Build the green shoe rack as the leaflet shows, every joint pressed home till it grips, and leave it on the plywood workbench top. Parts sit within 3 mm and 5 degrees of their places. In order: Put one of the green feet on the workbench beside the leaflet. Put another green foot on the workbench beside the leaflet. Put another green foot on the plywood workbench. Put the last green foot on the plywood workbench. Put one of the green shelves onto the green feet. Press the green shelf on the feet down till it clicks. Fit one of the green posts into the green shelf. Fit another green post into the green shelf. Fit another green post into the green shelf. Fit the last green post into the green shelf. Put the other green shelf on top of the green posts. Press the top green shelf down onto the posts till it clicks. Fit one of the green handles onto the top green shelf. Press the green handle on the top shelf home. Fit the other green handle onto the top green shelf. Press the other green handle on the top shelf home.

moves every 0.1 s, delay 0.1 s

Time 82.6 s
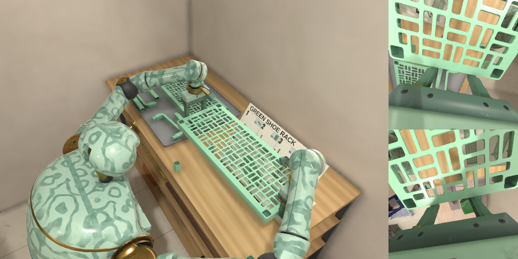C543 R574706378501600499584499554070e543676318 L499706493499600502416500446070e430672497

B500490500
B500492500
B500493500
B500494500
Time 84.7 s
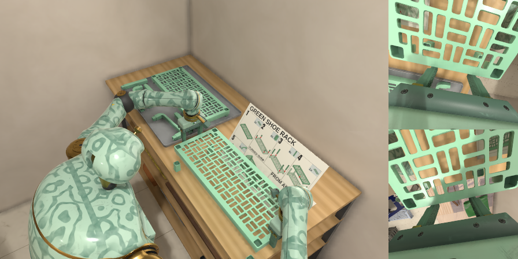C543 R569733368501600498584500553070e545692301 L495734483500600501416500446070e424690496

R486513506 L501512486
L503505488
hold
R491499509
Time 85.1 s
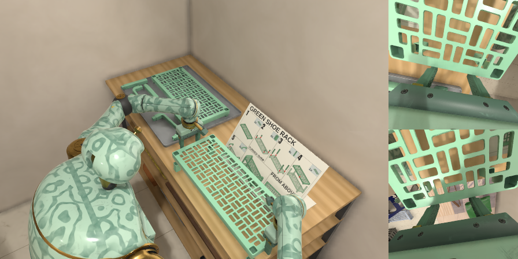C543 R566740366501600498585500553070e544696298 L493741481499600501416500446070e422693497

hold
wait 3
R492499510 L505500489
R492501510502499501500 L505502489498499498500
R491503511 L504503490
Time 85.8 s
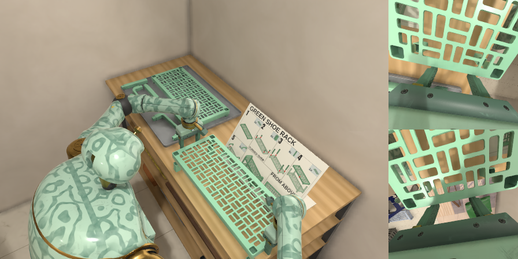C543 R566740366501600498585500553070e544696298 L493741481499600501416500446070e422693497

R491503511502499501500 L504503490
R492503511 L505504490497499497500
R492503511502499500500 L505505490
R491503511 L505504490498499498500
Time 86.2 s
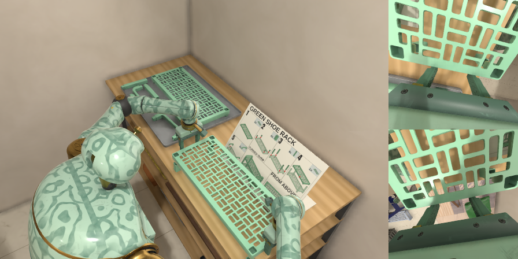C543 R567742367502600499584499554070e544697299 L492744482501600501416501446070e421695497

R491503510 L504503489
R491503510 L505504489498499498500
R491503511 L505503489
R491502510 L505502489
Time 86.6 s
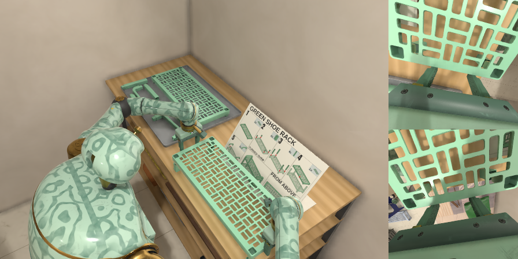C543 R567744367503600498584498554070e544698299 L492746482501600502416502446070e420697497

R491501510
R491501510 L505500488
L504499489
R490500510 L504499489
